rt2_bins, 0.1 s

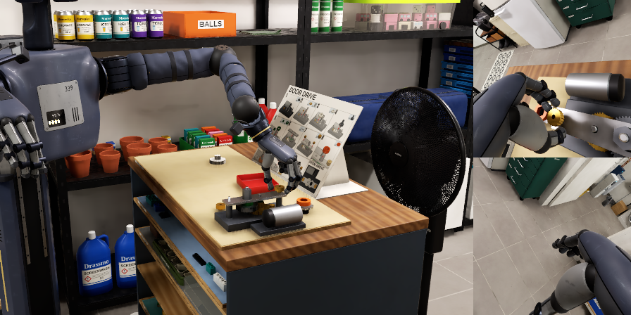R 454 -353 306, 0 0 -100, 100 0 0, 96, tips 15 -12 123, 21 106 124, 4 106 125, -13 107 122, -28 104 102. L 586 306 95, -1 2 -100, -98 -20 1, 32, tips 15 -23 124, 24 -70 125, 6 -70 126, -10 -41 64, -21 -39 57. Base. Camera 1283 -882 590, -55 78 -29, 82 58 0

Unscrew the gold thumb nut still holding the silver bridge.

0 128 128 128 128 128 128 0 128 128 128 128 128 128 128 128 128 128 128 128 128 128 128 128 128 128 128 129 101 170 128 128 128 128 128 128 128 128 128 128 128 129 128 128 129 128 128 128
